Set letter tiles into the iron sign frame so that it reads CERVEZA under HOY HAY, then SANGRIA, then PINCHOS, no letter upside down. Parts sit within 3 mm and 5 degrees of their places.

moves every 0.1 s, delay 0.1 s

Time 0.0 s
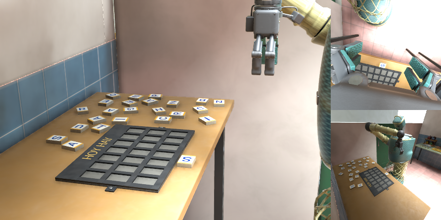C518 R564564514500600499471499404112e559501635

hold
B500500502
B500500509
B500500518
B500500527
R500500499 B500500536
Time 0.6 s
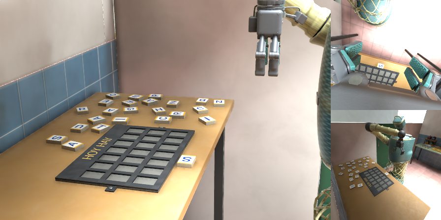C518 R565564511500600499475499403112e557501632

B500500545
R500500499 B500500552
B500500558
R501500499 B500500565
B500500569
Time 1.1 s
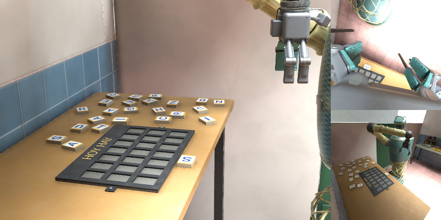C518 R576564492500600499494499400112e545501611

B500500574
B500500578
B500500580
B500500582
B500500582
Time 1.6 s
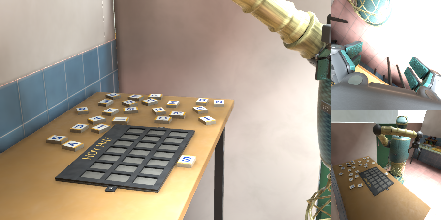C518 R598564469501600500522499403112e535501575

B500500581
B500500579
B500500576
B500500573
B500500568
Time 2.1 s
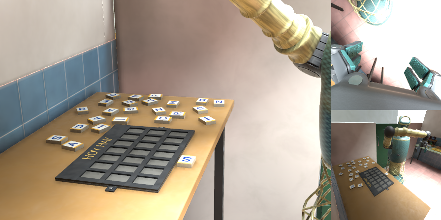C518 R627564453501600500550500414112e535501535

B500500562
B500500555
B500500549
B500500541
B500500532
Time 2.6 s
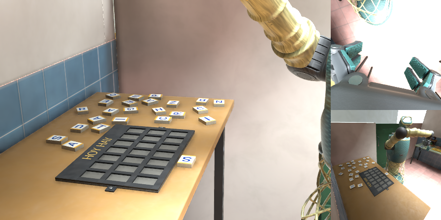C518 R650564447501600500568500426112e543501506

R499500500 B500500524
B500500515
R499500500
B506500501
B516500500
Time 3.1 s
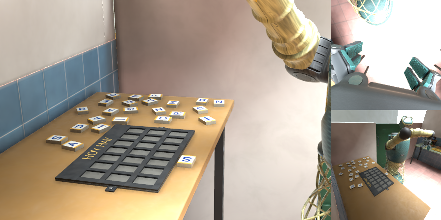C518 R657564446501600500572500431112e547501496

B527500499
R498501498 B538500499
B547500500
B554500500
B560500499
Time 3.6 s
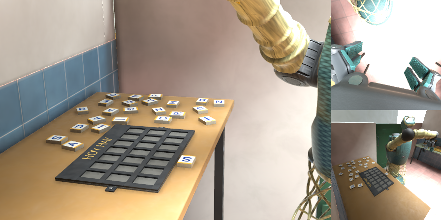C518 R643564432501600500572499431112e536501485

B564500499
B566500500
B566500500
B564500500
B558500500
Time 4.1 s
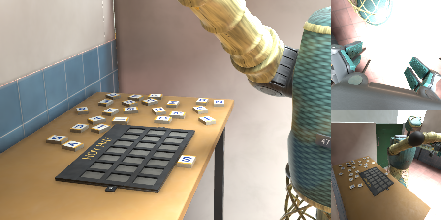C518 R619564407501600500572499431112e512501460

B552500500
B544500500
B535500500
B524500500
B512500500
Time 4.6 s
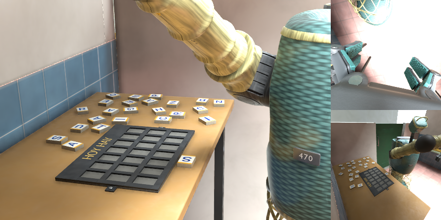C518 R602565389501600500572499431112e494501441

B503500498
B500500493
B499500486
B499500478
B500500471
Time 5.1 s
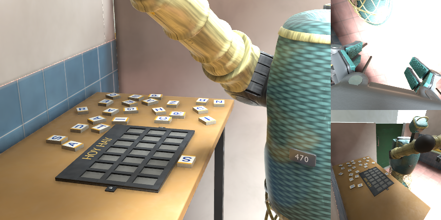C518 R596565389501600500569500428112e489501444

B500500465
R499500500 B500500459
B500500452
B500500447
B499500441
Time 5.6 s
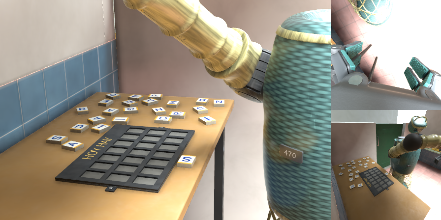C518 R581564392501600500558499419112e483501459

B500500437
B500500432
R499500500 B500500428
B500500425
B500500421
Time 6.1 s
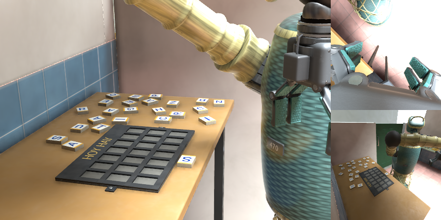C518 R552564405501600500533499406112e477501499

B500500419
B500500418
B500500417
B500500417
B500500416
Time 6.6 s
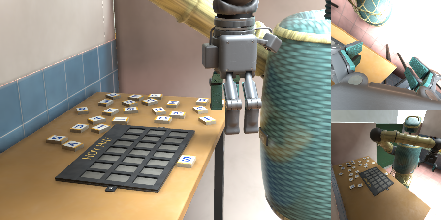C518 R526564427501600499502499400112e484501540

B500500416
B500500418
B500500420
B500500422
B500500425
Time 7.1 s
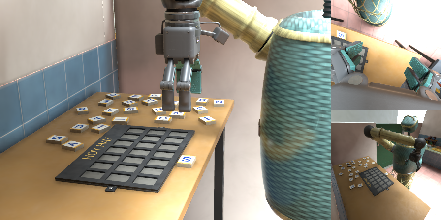C518 R508564457500600499472499404112e503501577

B500500429
B500500433
B500500437
B500500443
B500500449
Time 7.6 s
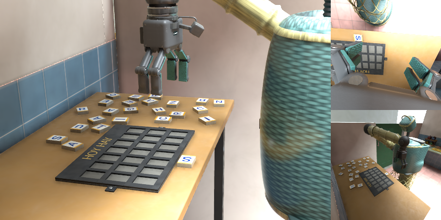C518 R501564481500600499451499413112e521501598

B500500455
R500500499 B500500461
B500500467
B500500473
B500500481
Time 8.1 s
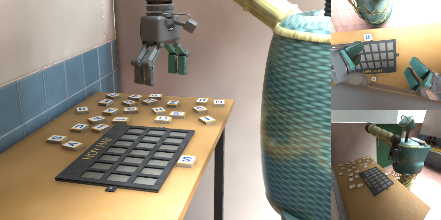C518 R500564498500600499438499422112e538501611

R500500499 B500500488
hold
hold
hold
R500501502500500500460 B500500500
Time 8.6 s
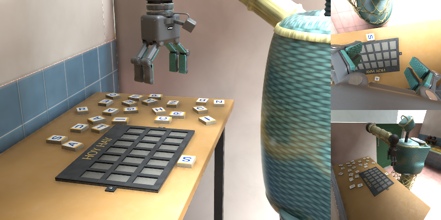C518 R500564501500600499436499424112e543501614

R500503507501499500460
R500508517501498500460
R500514528500496500460
R500520542500494500478
R499525554500493500500
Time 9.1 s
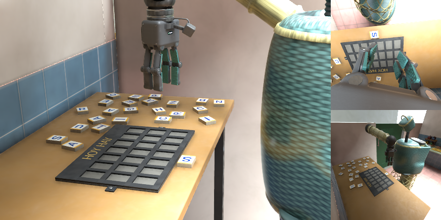C518 R500570513500600500440500420046e547506624

R499529560500492500500
R499530561500492500500
R500529561500492499500
R499530562501492500500
R499530562501492500500
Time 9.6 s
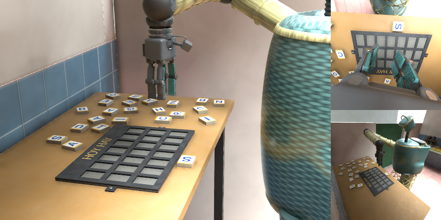C518 R499585543500600499451499413046e558520645

R499530562501492500500
R499529562501492500500
R499529562501492500500
R499529562501491500500e537530527
R499529561500492500500
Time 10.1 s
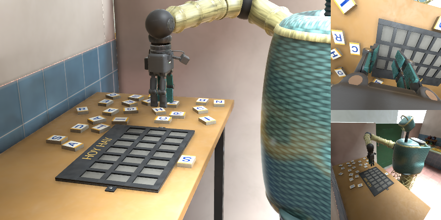C518 R498602577500600500465500406046e578537665

R499527557500493500500
R498523550501493500500
R498518538501495500500
R499513527501497500500
R499507516501498501500
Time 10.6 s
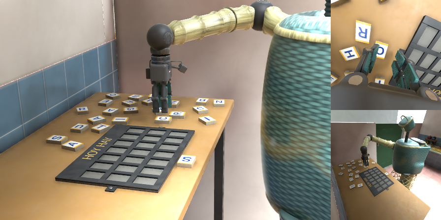C518 R498615604501600499477499403046e594549674

R499502506
R499500501
hold
hold
R501502500
R501506500
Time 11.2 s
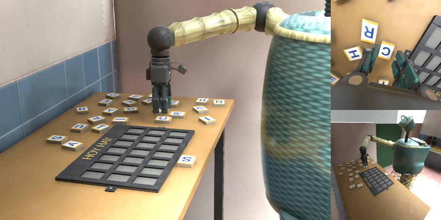C518 R498617607500600500478500402046e597550675

R501510500
R501512499e499508501
R500513499e498510501
R500514500
R500511500
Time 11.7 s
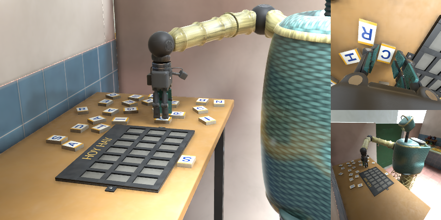C518 R498623607500600500478500402046e596555676

R500505500500500500489
hold
hold
R500500500
hold
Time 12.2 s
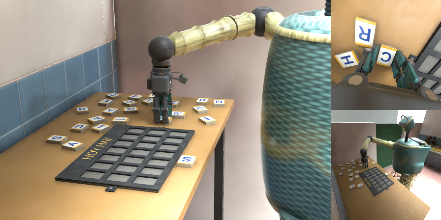C518 R498625607500600500478500402043e596555676

hold
hold
R500496499
R499490499
R498483497
R497479493
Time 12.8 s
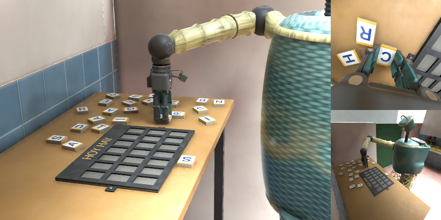C518 R498622607500600500478500402039e596554676

R493479483
R488483472
R482489458e462492485
R477495448500501500500e452496480
R474499442e446495474
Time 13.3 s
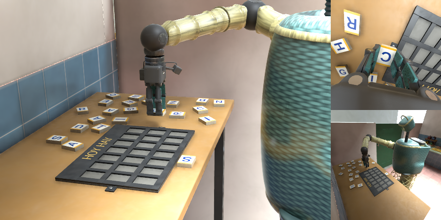C518 R492613592500600500478500402039e586548671

R474500440500501500500e445495470
R474500438500501500500e445497467
R473500438
R473501439500501501500
R474500440500502501500
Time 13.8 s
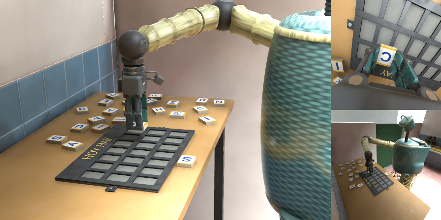C518 R476614556501600501476501403039e550545649

R474500439
R473500439
R473500439499501501500e459503452
R473500440e462505451
R475504445500501501500
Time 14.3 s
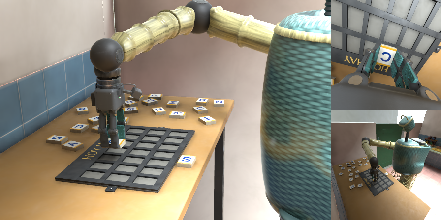C518 R462614522501600500474500403039e527544622

R478507452500501501500
R483508463
R488508474
R493507486
R497505494
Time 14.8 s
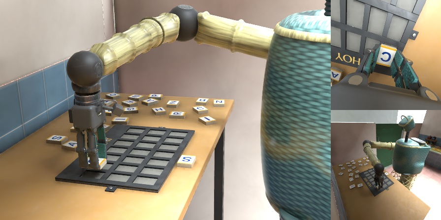C518 R454617504500600500473501404039e517546606

hold
R500500500
hold
hold
R500503500500501500500
R499506500
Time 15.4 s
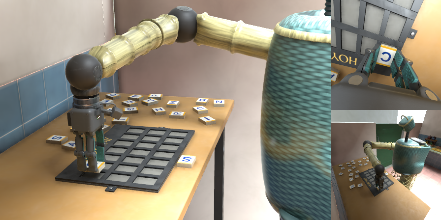C518 R454618503500600500473500404039e516547605

R499509500
R500509500
R501508500
R500505500
R500503500
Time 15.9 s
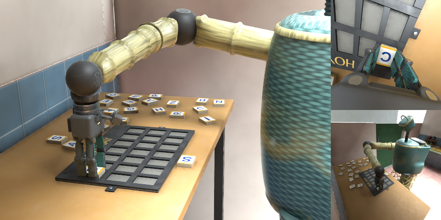C518 R453623503500600500472500404039e516549605

hold
hold
R500500500500500500510
R500500500500500500503
hold
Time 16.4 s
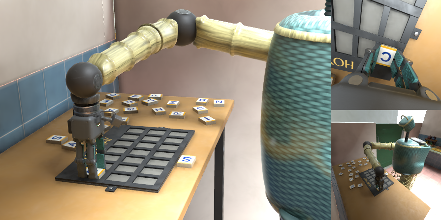C518 R453623503500600500472500404044e516550605

R500496500
R500491500
R500485502
R500481506
R499481518500501500500
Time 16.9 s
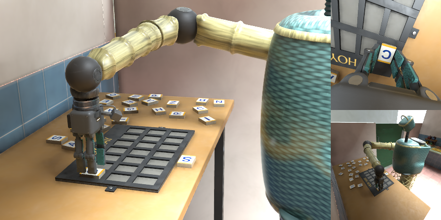C518 R453618504500600500472500404042e517547606

R498484531500501500524
R497490546500501500500
R496496557500501500500
R495499565500502500500
R495499567
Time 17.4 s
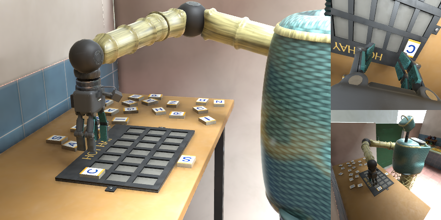C518 R452613526500600500470500405066e524545619

R495499568500502499500
R495499568
R495499567501502500500e527506532
R495499566
R495500567500501500500
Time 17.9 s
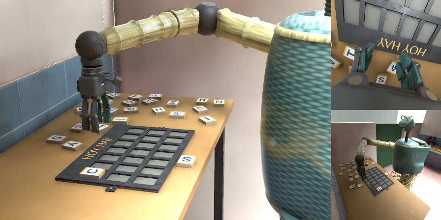C518 R449613564500600500467500406066e539547639

R495499568500502500500
R495500567
R495500567501502500500
R495500567501502500500
R495499566
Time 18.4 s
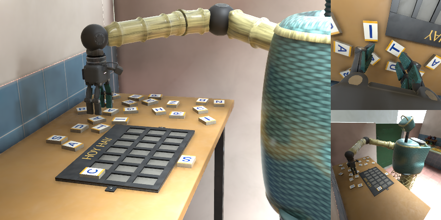C518 R446613601500600500464500407066e553549653

R494499567501502500500
R494499567
R495500566500502501500
R495501566
R495504561501501500500
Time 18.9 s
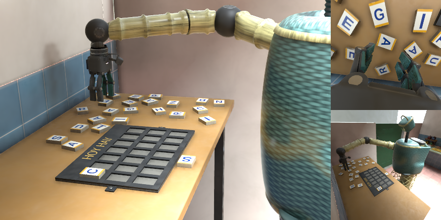C518 R443613638500600499461499408066e561552659

R495507554501501500500e500510502
R496509540e498510501
R497510529501501500500e499510500
R498508516e498505499
R498506506e499501499
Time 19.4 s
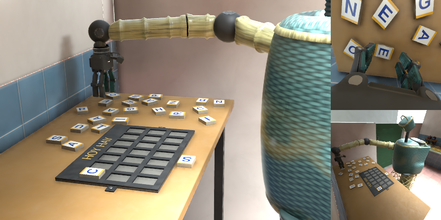C518 R441618662501600499460499409066e561557660

R499503501e500502500
hold
hold
hold
hold
hold
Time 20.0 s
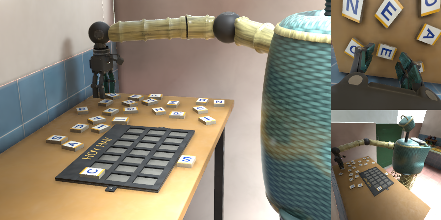C518 R441619663500600500460500408066e561558660

R500505499
R501510499
R501514499
R501514500
R500510500
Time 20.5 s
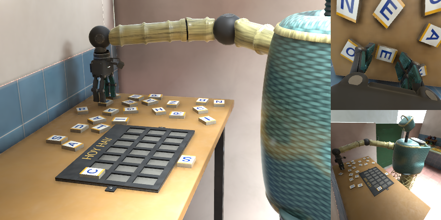C518 R441625662501600500460500408066e561560660

R500505500500501501483
R500502499
hold
R500500500
R500499500
R500495500
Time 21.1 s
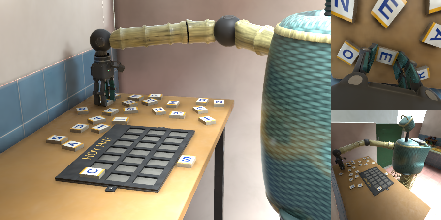C518 R441626662500600500459500409054e562561661

R500490499
R501482497
R501477492501502500500
R502477481500505500500
R503481468500509499500
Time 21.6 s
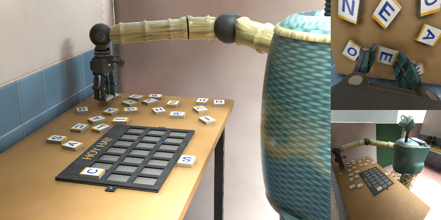C518 R441618660499600500457500410054e562556661

R505488454500513499500
R506495441500516500500
R507499434499518500500
R507499432499519500500
R507500431499519500500
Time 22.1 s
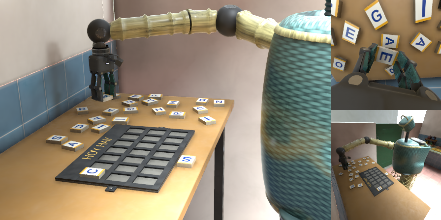C518 R444614635500600501436500423054e562551660

R507501430499519499500e487497490
R508501430499519499500e483496487
R507501430499520500500
R507500430499520500500
R507500430499519500500
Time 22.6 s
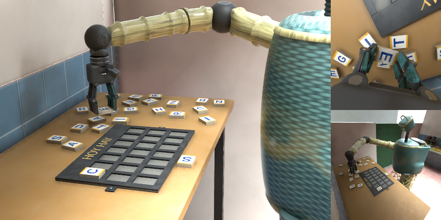C518 R448614598500600501413500451054e555547653

R507501431499519500500
R507500430500519500500
R507500430500519500500e473492471
R507500431499519500500
R507501432499519500500
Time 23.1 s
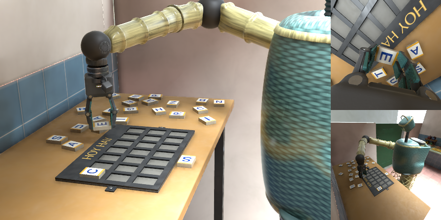C518 R452614560500600501401500485054e541541639

R507501433499519500500
R506504437500518500500
R506508444500516500500
R505510458499512500500
R503510471499508501500
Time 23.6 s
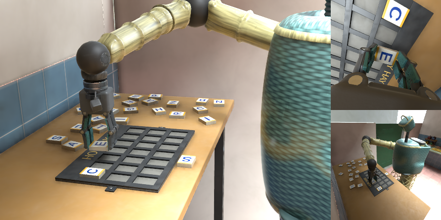C518 R456616525501600501402500519054e527537619

R502508484499505501500
R501506492
R500503498500501500500
hold
hold
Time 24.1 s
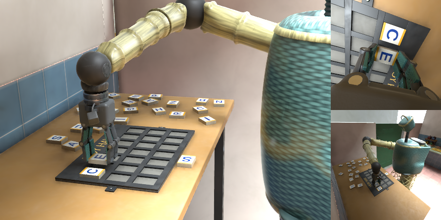C518 R457620516500600500404500528054e524538614

R500502500
R500505500
R501508500500499500500
R501508500
R500506500
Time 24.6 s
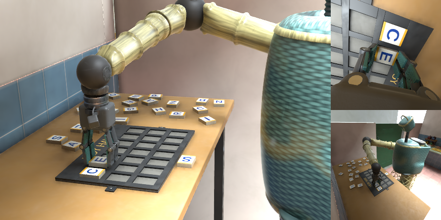C518 R457622516500600500404500527054e523539614

R500504500
hold
hold
hold
R500500500500500500510
R500500500500500500503
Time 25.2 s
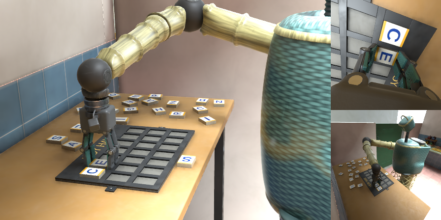C518 R457624516500600500404500527054e523540614

R500498500
R500494500
R500488501
R499483503
R497481511500499500500
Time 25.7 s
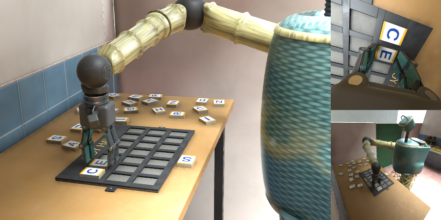C518 R457620516500600500404500527057e523538614

R494483523500497500500
R490487537500495500495
R486493549500493500500
R484498558500492499500e518511531
R483500562500492499500
